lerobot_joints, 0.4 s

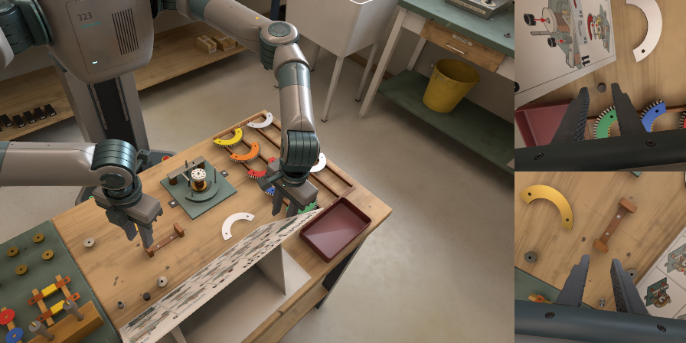R joints 95 41 -99 99 -87 84 -57, 627 -229 95, -1 0 -100, 91 41 0, 34. L joints 90 11 -99 53 -84 82 -49, 776 98 55, 0 0 -100, -100 -1 0, 35. Torso joints 650. Base. Camera 1067 -339 821, -44 48 -76, 66 75 9
{"right_j1.pos": 94.9, "right_j2.pos": 40.7, "right_j3.pos": -98.6, "right_j4.pos": 98.7, "right_j5.pos": -87.0, "right_j6.pos": 83.9, "right_j7.pos": -56.9, "right_grip.pos": 27, "left_j1.pos": 89.8, "left_j2.pos": 11.4, "left_j3.pos": -99.4, "left_j4.pos": 52.5, "left_j5.pos": -84.5, "left_j6.pos": 82.1, "left_j7.pos": -48.9, "left_grip.pos": 28, "t1.pos": 650.0, "forward.pos": 0.0, "left.pos": 0.0, "turn_left.pos": 0.0}

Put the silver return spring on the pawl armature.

{"right_j1.pos": 92.5, "right_j2.pos": 43.0, "right_j3.pos": -100.1, "right_j4.pos": 81.4, "right_j5.pos": -87.0, "right_j6.pos": 81.5, "right_j7.pos": -53.2, "right_grip.pos": 27, "left_j1.pos": 90.0, "left_j2.pos": 11.4, "left_j3.pos": -99.4, "left_j4.pos": 52.6, "left_j5.pos": -84.4, "left_j6.pos": 82.2, "left_j7.pos": -48.9, "left_grip.pos": 28, "t1.pos": 648.1, "forward.pos": 0.0, "left.pos": 0.0, "turn_left.pos": 0.0}
